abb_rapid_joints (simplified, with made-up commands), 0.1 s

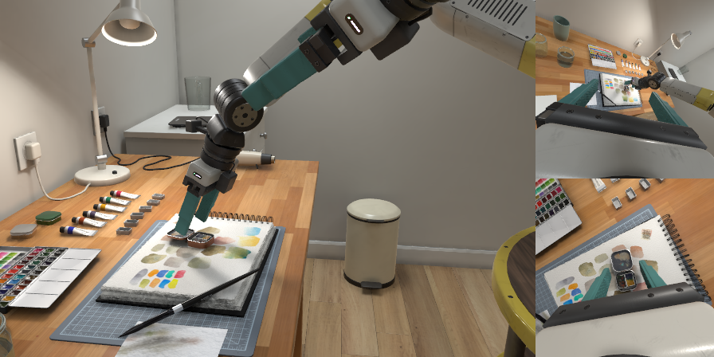R joints 30 54 26 84 115 -31 50, 770 -333 68, 40 -13 -91, -29 -96 0, 62. L joints -8 -5 -3 136 93 24 87, 551 15 400, 67 -55 -50, -39 -83 40, 110. Camera 498 542 445, 13 -94 -30, -99 -14 0
T_ROB_R: MoveAbsJ [30.1,54.1,25.9,84.1,114.9,-30.7,49.6], v10, fine, tool0;
T_ROB_R: g_MoveTo 61.7;
T_ROB_L: MoveAbsJ [-7.8,-4.8,-2.5,135.6,93.3,23.6,86.7], v10, fine, tool0;
T_ROB_L: g_MoveTo 110.0;

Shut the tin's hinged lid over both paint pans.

T_ROB_R: MoveAbsJ [31.0,58.5,30.0,75.9,119.7,-37.2,41.5], v400, fine, tool0;
